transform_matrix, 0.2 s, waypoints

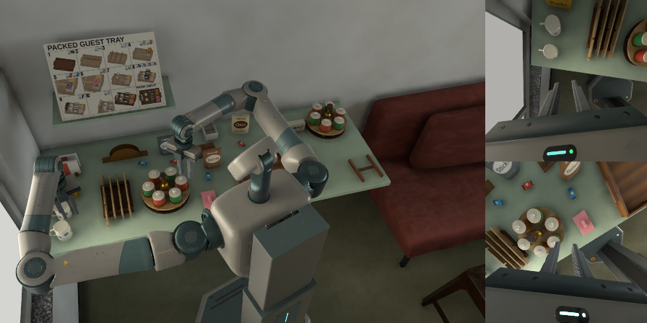R 460 63 211, 1 0 -100, -86 -50 -1, 30. L 484 521 239, 0 0 -100, 0 -100 0, 30. Base. Camera -576 509 1558, 54 -38 -75, -54 -84 4
right matrix: 0.503 -0.864 0.006 0.460 -0.864 -0.503 0.000 0.063 0.003 -0.005 -1.000 0.211; gripper: 0.030
left matrix: 1.000 0.003 0.004 0.484 0.003 -1.000 -0.003 0.521 0.004 0.003 -1.000 0.239; gripper: 0.030
base: 0.000 0.000 0.000

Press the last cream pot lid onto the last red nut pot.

done
